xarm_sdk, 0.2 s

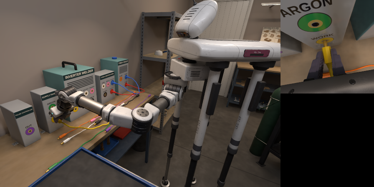R 903 1 86, 43 -38 -82, -66 -75 1, 18. Base. Camera 613 780 558, -19 -90 -39, -98 19 3
arm.set_servo_cartesian([903.2, 0.7, 85.6, 179.5, -35.1, -40.7])
arm.set_gripper_position(138)
base.move(0.0, 0.0, 0.0)

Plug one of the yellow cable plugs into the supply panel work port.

arm.set_servo_cartesian([908.1, -3.8, 85.6, 179.5, -35.1, -40.7])
arm.set_gripper_position(1)
